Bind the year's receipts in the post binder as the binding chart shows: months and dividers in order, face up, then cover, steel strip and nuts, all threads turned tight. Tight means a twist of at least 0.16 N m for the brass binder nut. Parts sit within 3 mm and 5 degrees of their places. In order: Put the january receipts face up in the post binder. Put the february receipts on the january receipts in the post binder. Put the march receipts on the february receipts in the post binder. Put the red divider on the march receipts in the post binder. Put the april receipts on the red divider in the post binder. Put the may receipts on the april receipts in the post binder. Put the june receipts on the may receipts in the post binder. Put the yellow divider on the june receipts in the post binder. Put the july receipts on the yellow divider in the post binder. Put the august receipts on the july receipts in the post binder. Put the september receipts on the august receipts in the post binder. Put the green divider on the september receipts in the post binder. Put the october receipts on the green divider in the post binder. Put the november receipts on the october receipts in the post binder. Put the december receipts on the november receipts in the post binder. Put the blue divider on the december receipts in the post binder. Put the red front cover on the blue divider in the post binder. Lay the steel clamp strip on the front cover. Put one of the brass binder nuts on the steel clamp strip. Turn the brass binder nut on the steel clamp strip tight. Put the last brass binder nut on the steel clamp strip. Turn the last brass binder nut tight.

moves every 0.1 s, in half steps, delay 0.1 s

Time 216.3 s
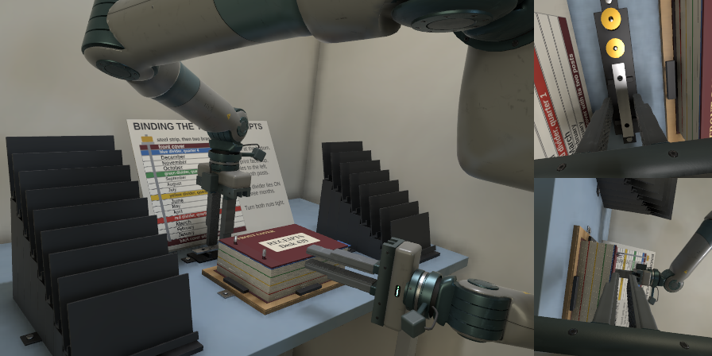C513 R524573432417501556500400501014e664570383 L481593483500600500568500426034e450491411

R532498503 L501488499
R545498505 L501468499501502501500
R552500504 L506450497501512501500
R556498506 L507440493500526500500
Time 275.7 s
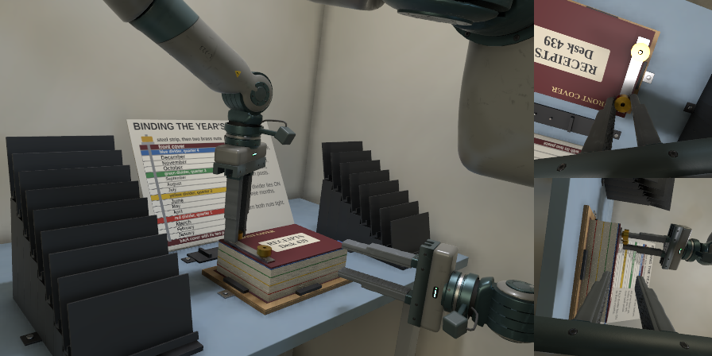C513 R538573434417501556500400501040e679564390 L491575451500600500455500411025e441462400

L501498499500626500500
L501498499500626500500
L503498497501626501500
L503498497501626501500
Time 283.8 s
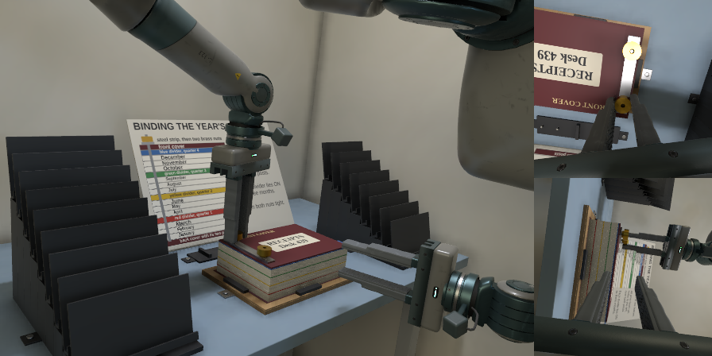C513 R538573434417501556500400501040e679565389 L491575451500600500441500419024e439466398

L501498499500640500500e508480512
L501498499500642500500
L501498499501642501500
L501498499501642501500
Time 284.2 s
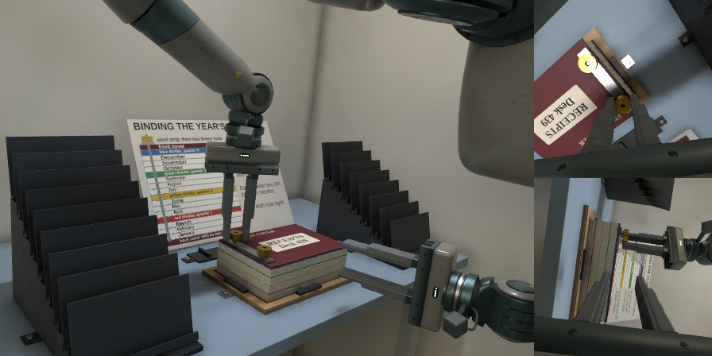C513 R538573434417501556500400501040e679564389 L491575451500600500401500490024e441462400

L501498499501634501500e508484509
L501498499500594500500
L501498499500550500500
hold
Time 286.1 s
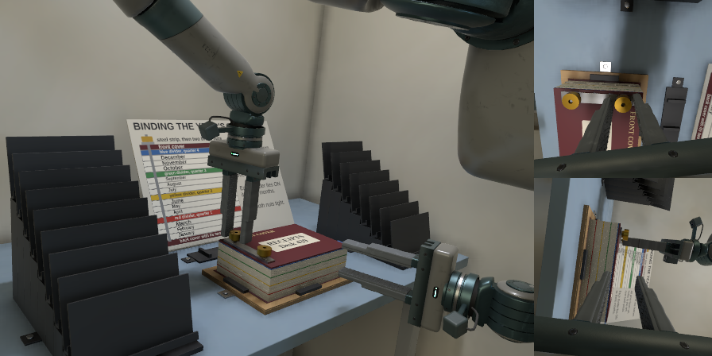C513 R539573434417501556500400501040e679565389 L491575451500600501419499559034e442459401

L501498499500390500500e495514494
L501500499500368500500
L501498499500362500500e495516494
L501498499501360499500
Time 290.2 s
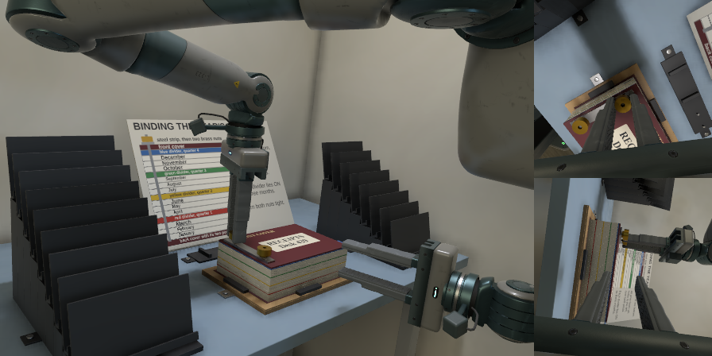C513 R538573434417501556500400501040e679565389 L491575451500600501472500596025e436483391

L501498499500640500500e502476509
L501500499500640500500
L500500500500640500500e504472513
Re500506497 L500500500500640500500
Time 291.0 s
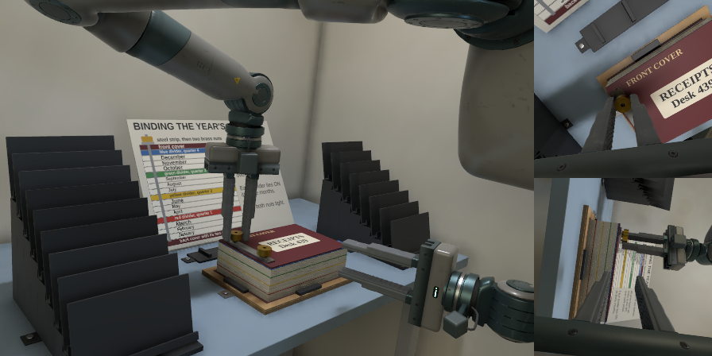C513 R538573434417501556500400501040e679565389 L491575451500600500598500520025e437475394

L503500500500640500500
L503500500500640500500
L503498500500640500500e505482512
Re499498501 L503498500500642500500
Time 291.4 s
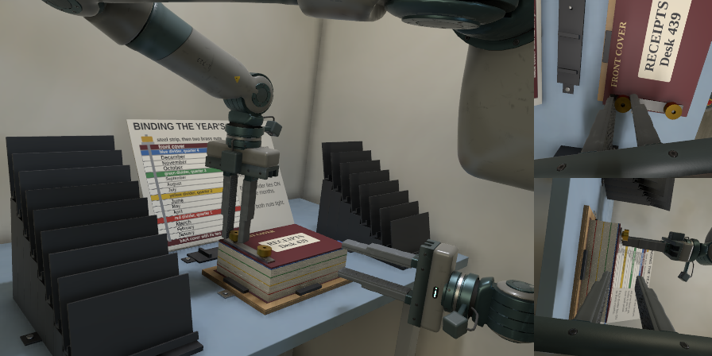C513 R538573434417501556500400501040e679565389 L491575451500600500581500441025e438472395

L503498500500642500500
L503500500500642500500e507482510
Re499502499 L504500499500642500500
L504500499501642501500
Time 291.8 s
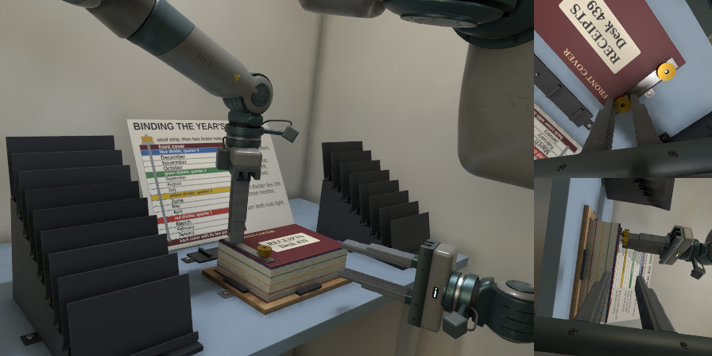C513 R538573434417501556500400501040e679565389 L491575451500600500510500401025e439468397

L504500499500640500500
L504498499500640500500e508482512
L504498499500640500500
L504498499500642500500
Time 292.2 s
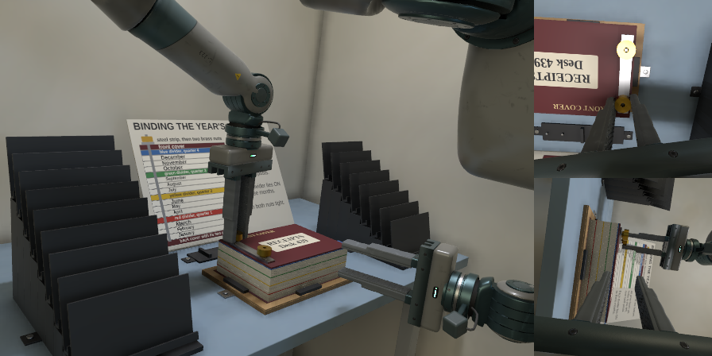C513 R538573434417501556500400501040e679565389 L491575451500600500426500433024e440464399

L503500497500642500500e508480512
L503500497500642500500
L503500497500640500500
L503498497500632500500
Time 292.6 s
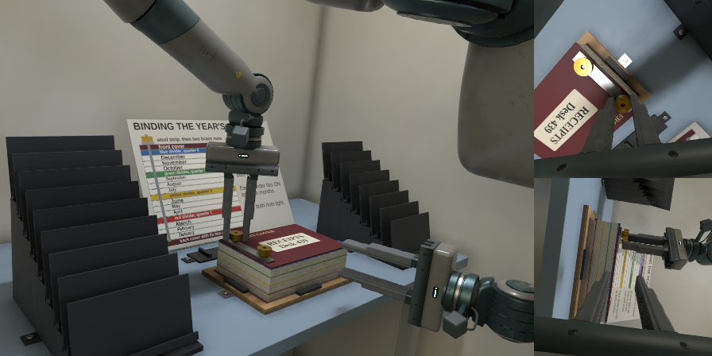C513 R538573434417501556500400501040e679564390 L491575451500600500400500500024e441461400

L503498497500594500500
L501498499501550501500
hold
L501498499500506500500
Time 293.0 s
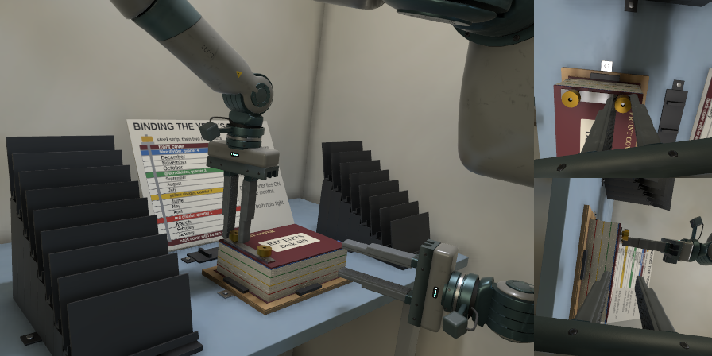C513 R538573434417501556500400501040e679564390 L491575451500600500418500557024e442460401

hold
hold
hold
L501498499500500500510
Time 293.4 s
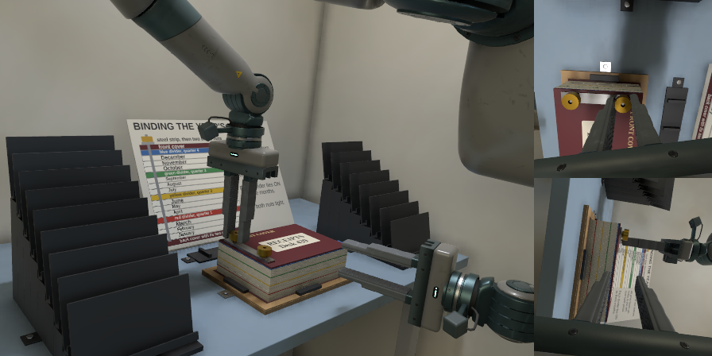C513 R539573434417501556500400501040e679564390 L491575451500600500419500559024e442460401

hold
hold
hold
L501498499500474500500e504498504
L501498499500430500500
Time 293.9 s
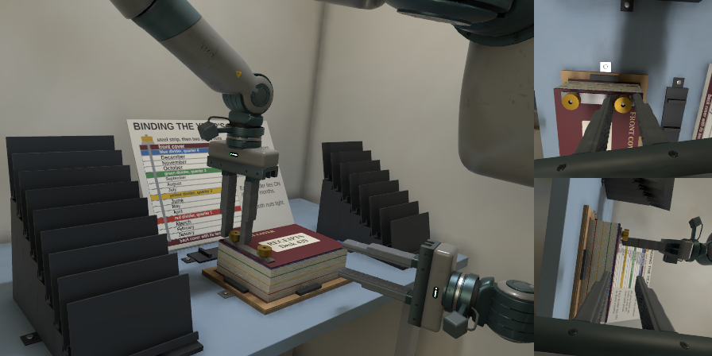C513 R538573434417501556500400501040e679564390 L491575451500600500419500559034e442460401

L501498499500390500500
L501498499500368500500
L501500499500362500500e496514496
L501498499500360500500
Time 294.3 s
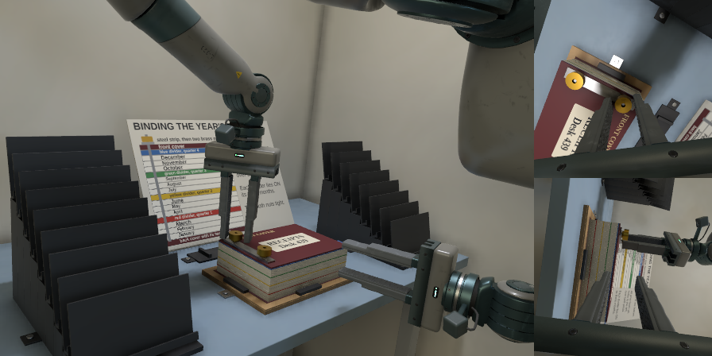C513 R539573434417501556500400501040e679565389 L491575451500600500401500510034e441462400

L501498499500360500500
L501498499500358500500
L501498499500358500500e493522490
Re499502499 L501498499500358500500
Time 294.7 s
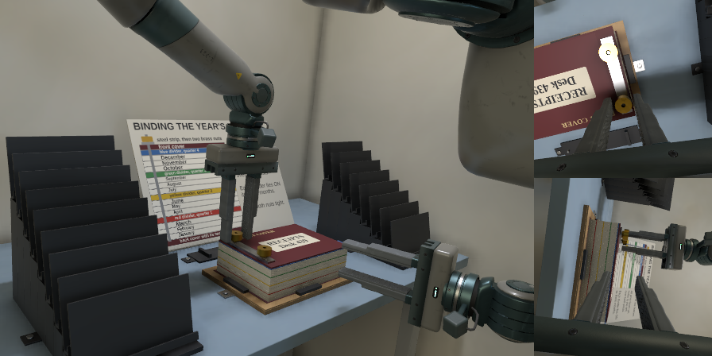C513 R539573434417501556500400501040e679565389 L491575451500600500425500433034e440464399

L501498499500360500500
L501498499500360500500
L501500499501360499500e495520491
L501500499501358499500
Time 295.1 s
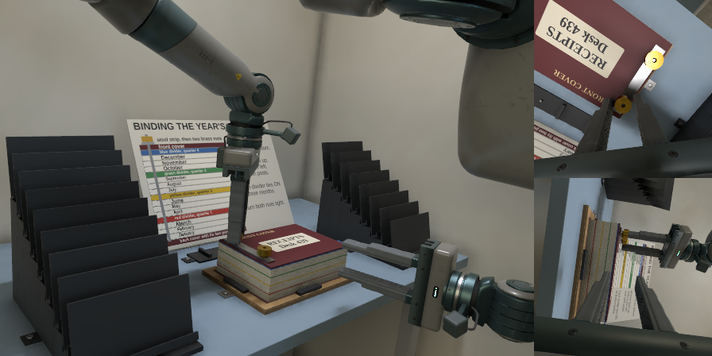C513 R539573434417501556500400501040e679565389 L491575451500600500510500400034e439469397

L501498499501358499500
L503498500500358500500e495524491
L501498499500360500500
L501498499500360500500e497516494
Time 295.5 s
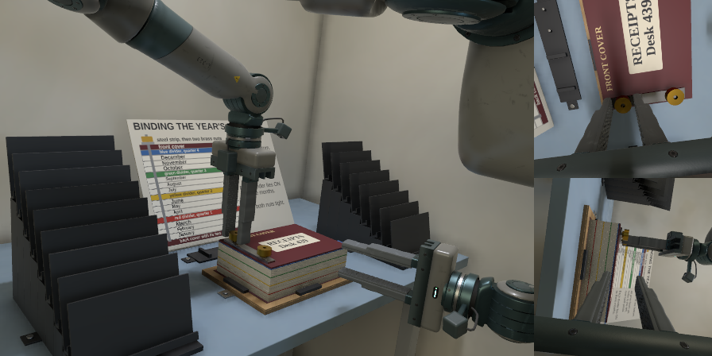C513 R538573434417501556500400501040e679564390 L491575451500600500574500433034e438471396

L501498499500360500500
L501498499500360500500
L501500499500358500500
L501498499500358500500e499524493
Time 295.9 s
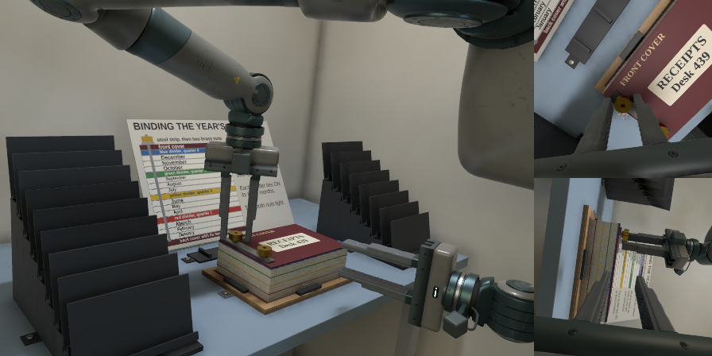C513 R539573434417501556500400501040e679565389 L491575451500600500600500509034e437475394

L503498500500358500500
L503498500500360500500e499516496
L501500499500360500500
L501500499500360500500
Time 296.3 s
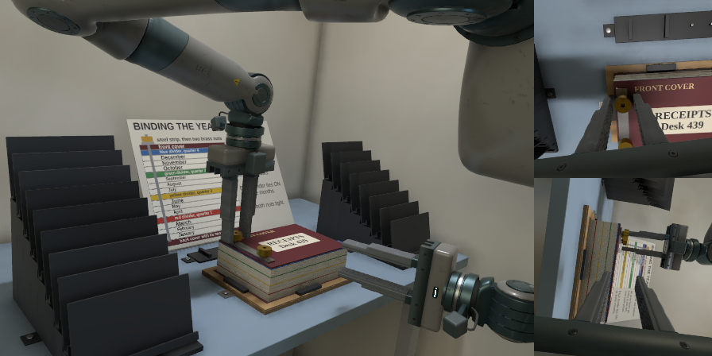C513 R538573434417501556500400501040e679564390 L491575451500600500560500580034e437479392

L501498499500358500500e499522493
L501498499500358500500
L501498499500384500500
L501498499500428500500
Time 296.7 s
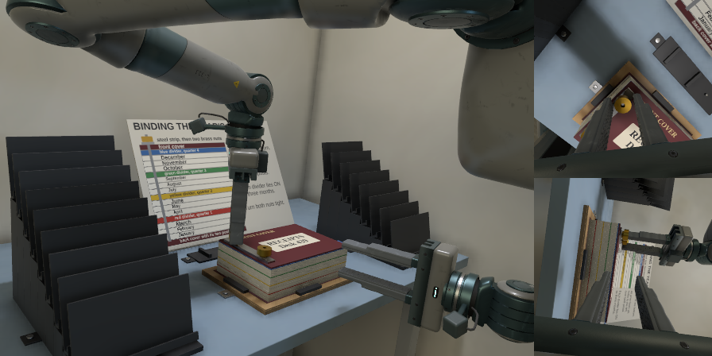C513 R538573434417501556500400501040e679565389 L491575451500600501480499598034e436483391

hold
hold
hold
hold
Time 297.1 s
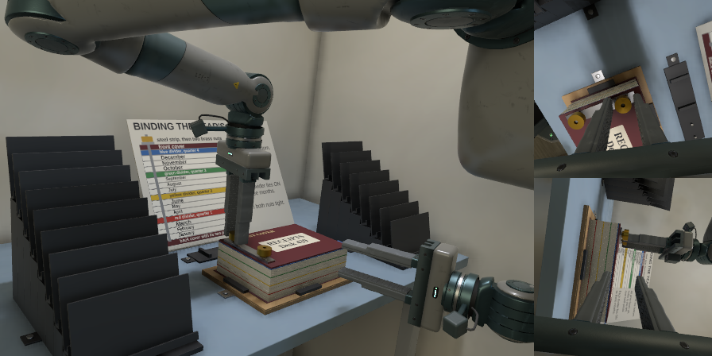C513 R538573434417501556500400501040e679565389 L491575451500600501451500587034e436485390

L501498499499500501466
hold
hold
hold
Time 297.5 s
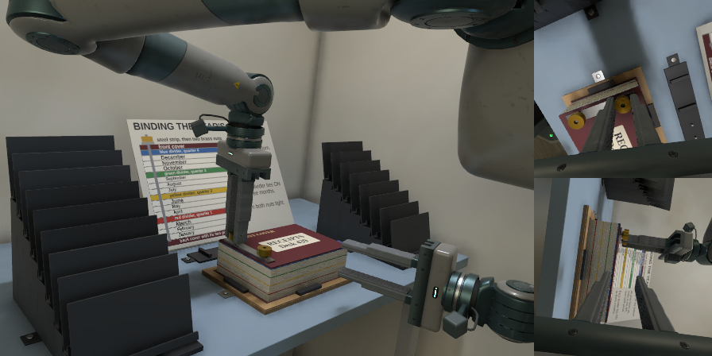C513 R538573434417501556500400501040e679565389 L491575451500600500451500587025e437484391

L503498500500508500500
L503498500500548500500
L503498500500592500500e500482506
L503498500500624500500
L501498499500636500500e504472513
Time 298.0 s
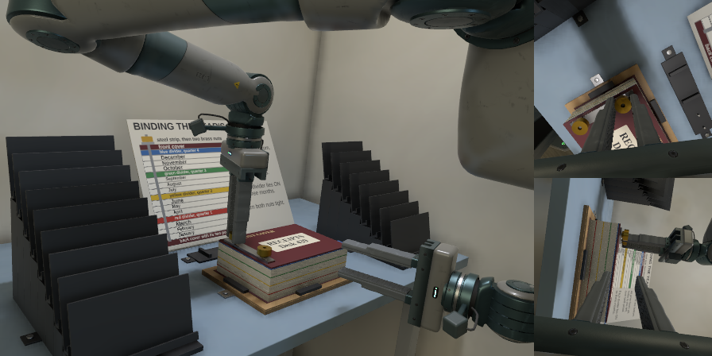C513 R538573434417501556500400501040e679565389 L491575451500600500472500596025e437484391

L501498499500640500500
L501498499500640500500
L501498499500640500500e502478509
L503498500501640501500
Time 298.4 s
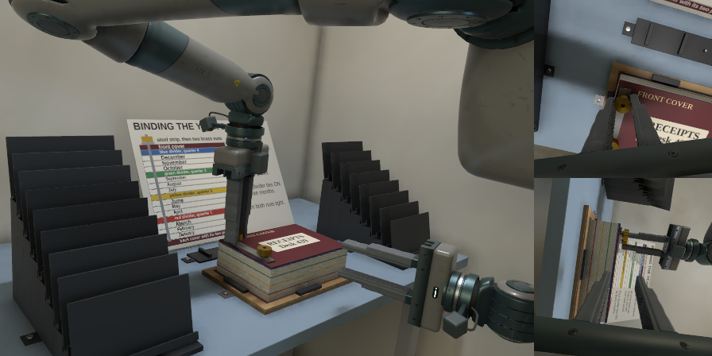C513 R538573434417501556500400501040e679565389 L491575451500600500559500580025e437479393

L503498500501642501500e504476510
Re499502499 L503498500500642500500
L503498500500642500500e504476510
L503498500500640500500
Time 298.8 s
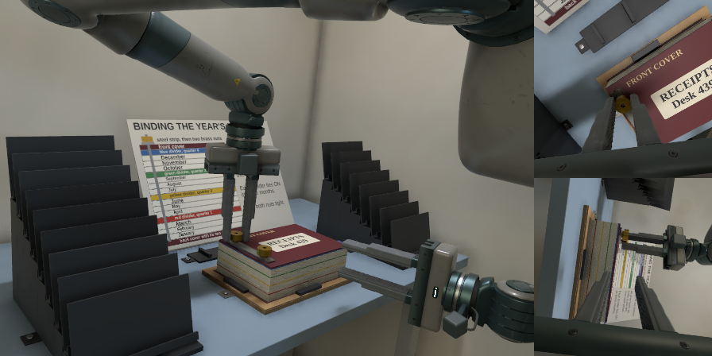C513 R538573434417501556500400501040e679564390 L491575451500600500598500520025e437475394

L503498500500640500500e504478510
L503498500500640500500
L503498500501642501500e506474513
L503498500501642501500
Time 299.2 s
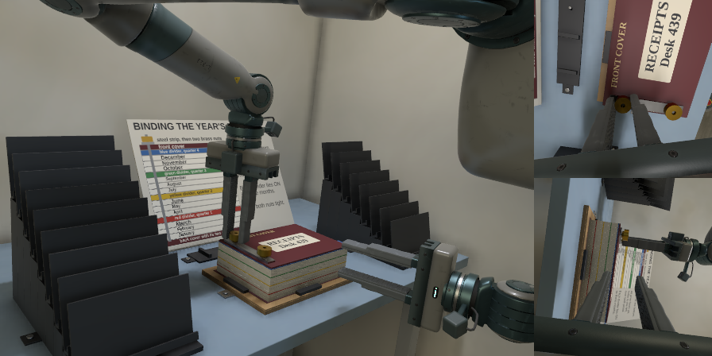C513 R538573434417501556500400501040e679565389 L491575451500600500581500441025e438472396

L503498500500642500500
L501498499500640500500
L501498499500640500500e507480510
L501498499501642501500
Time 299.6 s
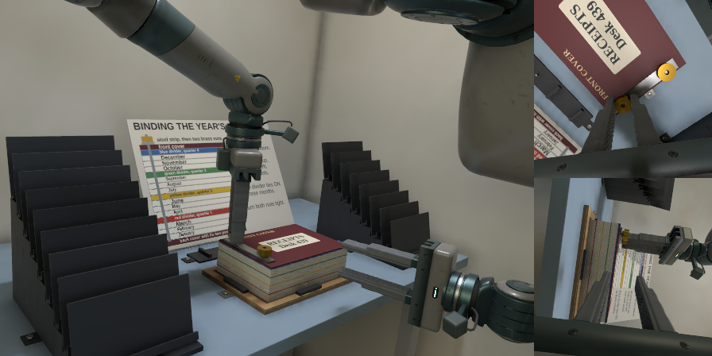C513 R538573434417501556500400501040e679564389 L491575451500600500510500401025e439468397

L503498500501642501500
L503498500501642501500e508480512
L503498500500640500500
L503498500500640500500
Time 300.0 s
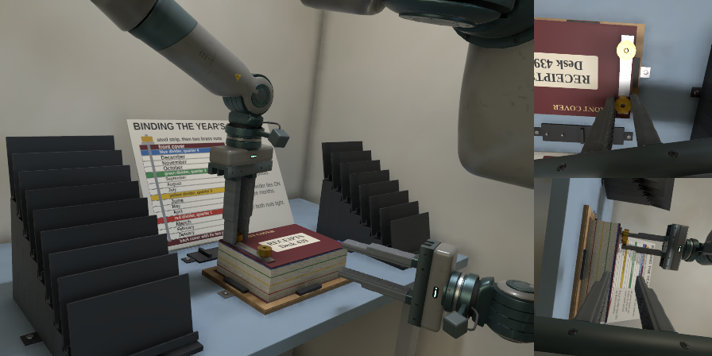C513 R538573434417501556500400501040e679565389 L491575451500600500433500426025e440465399

L503498500501640501500e508480512
L501498499501642501500
L501498499501642501500
L501498499500634500500
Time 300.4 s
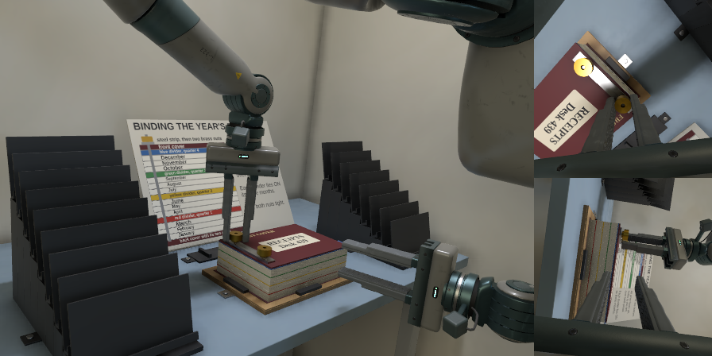C513 R538573434417501556500400501040e679564389 L491575451500600500400500499025e441462400

L501498499500594500500
L501498499500550500500
hold
hold
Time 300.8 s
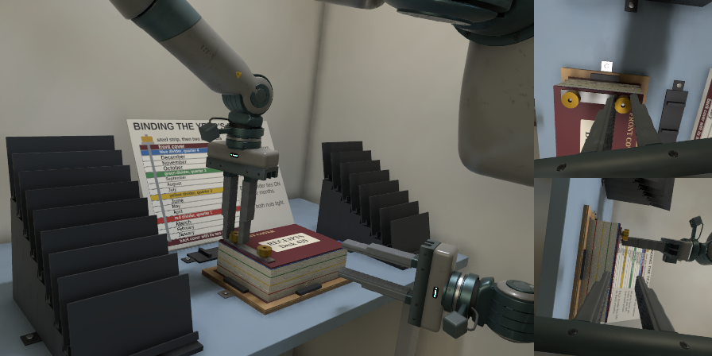C513 R538573434417501556500400501040e679564390 L491575451500600500418500557025e442460401

hold
hold
L501498499501500501510
hold
hold
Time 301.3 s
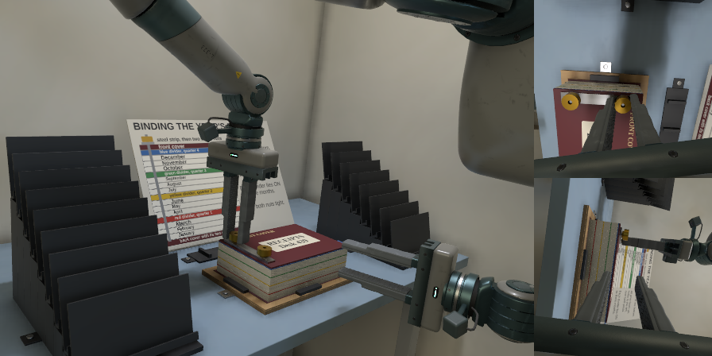C513 R538573434417501556500400501040e679564390 L491575451500600500419500558035e442460401

hold
L503498500500476500500e504498504
L503498500499432499500
L501498499499392499500
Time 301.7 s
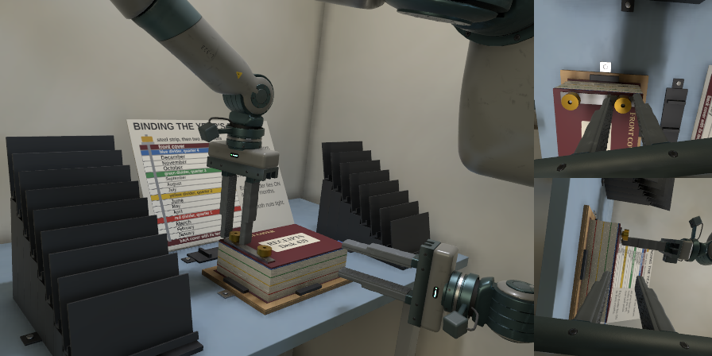C513 R538573434417501556500400501040e679564389 L491575451500600501417499556035e442460401

L501498499500370500500e495516494
L501500499500364500500
L501498499500362500500
L501498499500362500500e495514494
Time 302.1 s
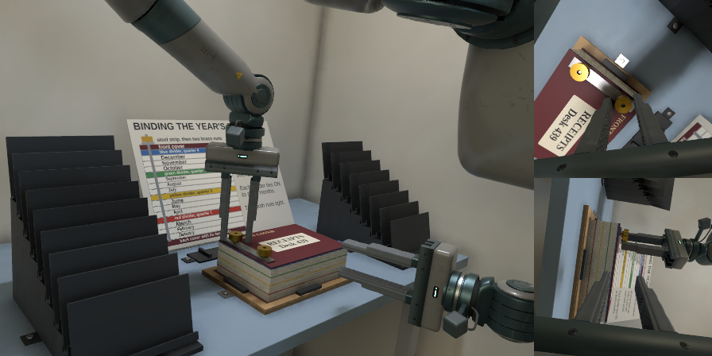C513 R538573434417501556500400501040e679565389 L491575451500600500400500491035e441462400

Re500502500 L501498499500362500500
L501498499500362500500
L501500499500360500500e492522488
L501498499501360499500
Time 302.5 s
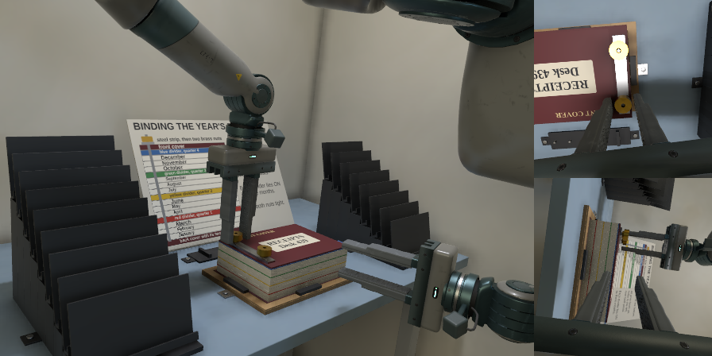C513 R538573434417501556500400501040e679565389 L491575451500600500439500421035e440465399

L501498499500360500500e493520490
L501498499500362500500
L501498499500362500500e495518494
L501498499500362500500
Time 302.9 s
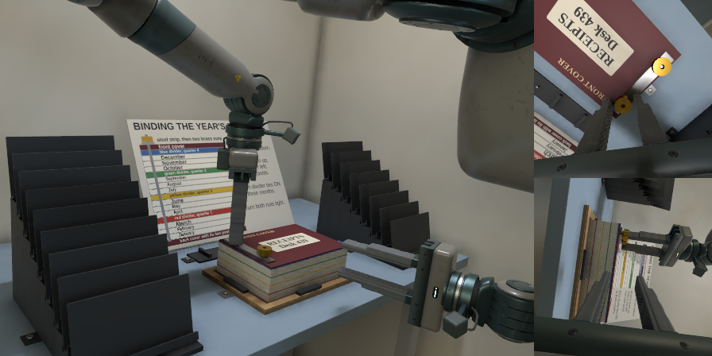C513 R538573434417501556500400501040e679566388 L491575451500600500517500401035e439469397

L503498500501362501500e495514494
L501500499501360501500
L503498500501360499500
L501498499501360499500e495522488
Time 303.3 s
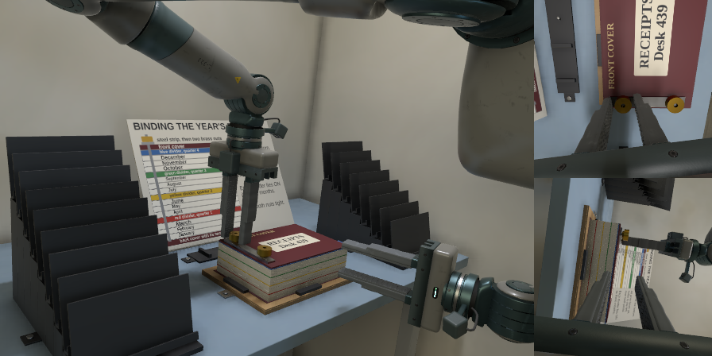C513 R538573434417501556500400501040e679565389 L491575451500600500584500445035e438472396

L501498499500362500500
L501500499500362500500
L503498500500362500500e499518496
L501498499500362500500
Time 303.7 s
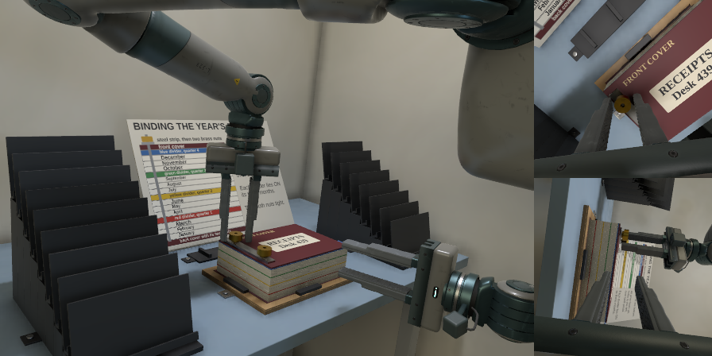C513 R538573434417501556500400501040e679565389 L491575451500600500597500524035e437476394

L501498499500362500500
L501498499500360500500
L501498499500360500500e500522494
L501500499500386500500
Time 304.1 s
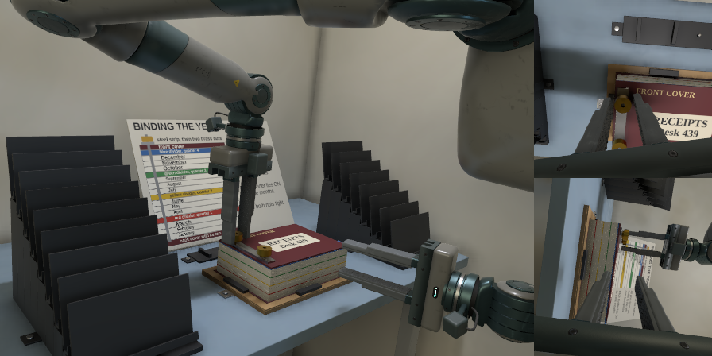C513 R538573434417501556500400501040e679565389 L491575451500600500548500588035e437480392

L501498499500430500500
hold
L501498499
hold
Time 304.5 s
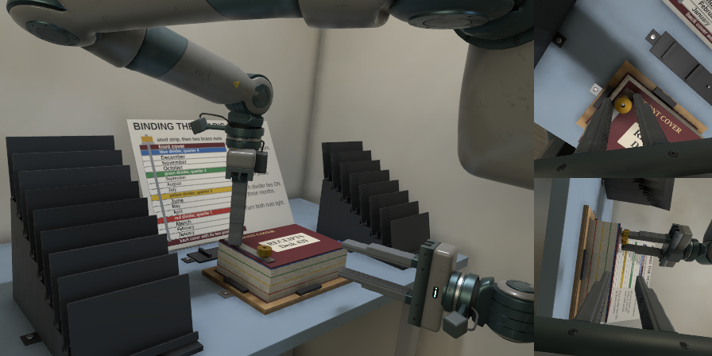C513 R538573434417501556500400501040e679565389 L491575451500600500499500600035e437482391

hold
L503498500501500501465
hold
hold
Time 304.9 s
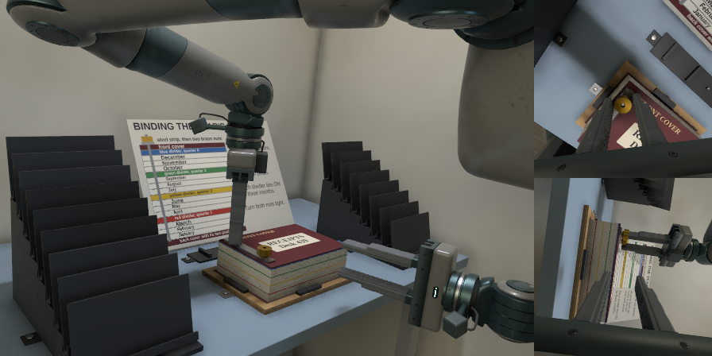C513 R538573434417501556500400501040e679565389 L491575451500600501499499600025e437482391

hold
L501498499500508500500
L501498499500544500500
L501498499500586500500e504482510
L501498499499616501500
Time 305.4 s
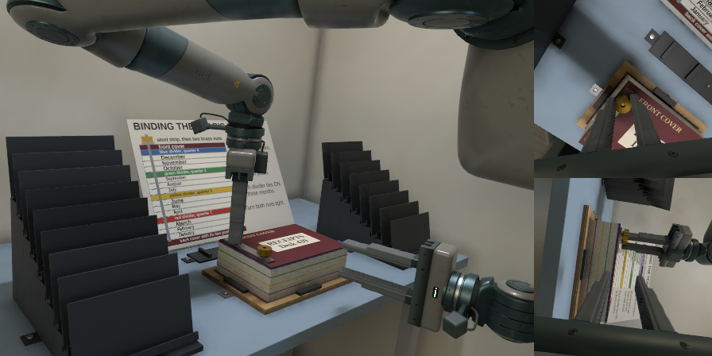C513 R538573434417501556500400501040e679565389 L491575451500600501513499599025e437481392

L501498499499628501500
L501498499500632500500
L501498499500632500500e505478512
L501498499501632501500
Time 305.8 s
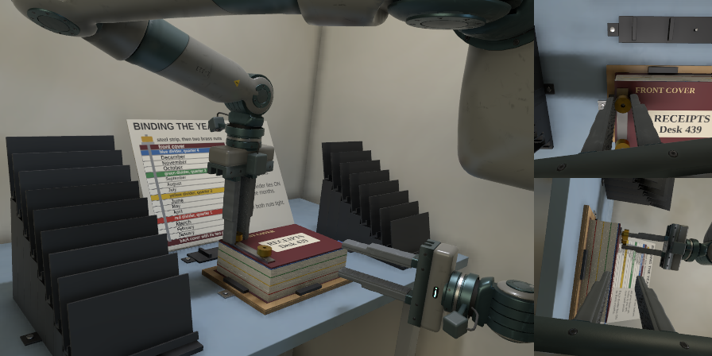C513 R538573434417501556500400501040e679565389 L491575451500600500570500571025e437478393

L503498500501632501500
L503498500500634500500e505480512
L503498500500634500500
L503498500501634501500e505476512
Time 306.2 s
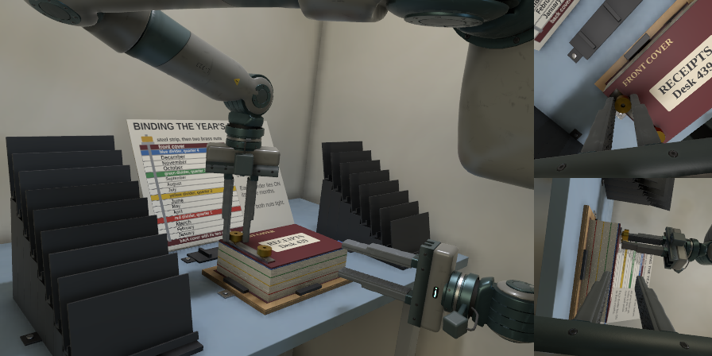C513 R538573434417501556500400501040e679565389 L491575451500600500600500501025e437475394

L503498500501632501500
L501498499501632501500
L501498499501632501500e507482510
L501498499501634501500
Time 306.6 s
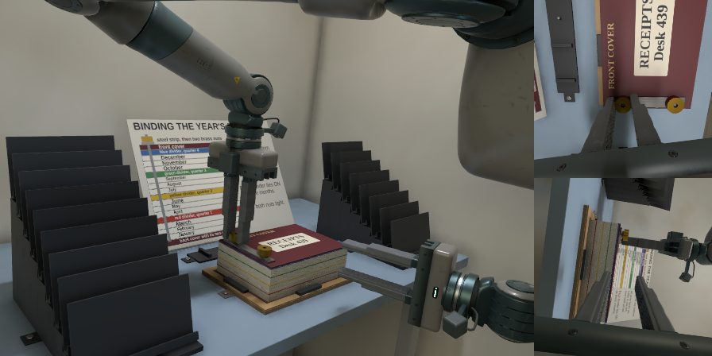C513 R538573434417501556500400501040e679565389 L491575451500600500571500430025e438471396

L503498500500634503500
L503498500500634503500e509478516
L503498500501634501500
L503498500500632500500
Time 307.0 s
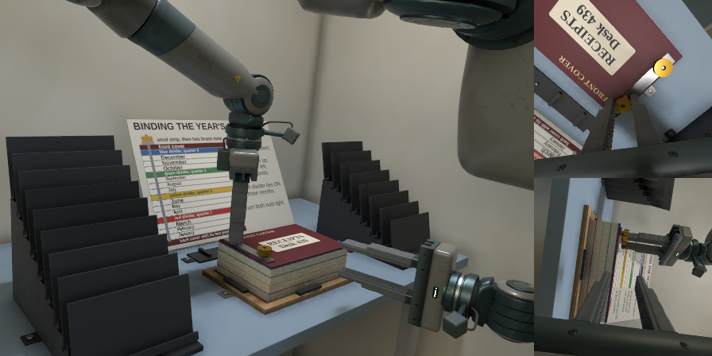C513 R538573434417501556500400501040e679565389 L491575451500600500500500400025e439468398

L503498500500632500500e508480512
L501498499500632500500
L501498499500630500500
L501498499500618500500
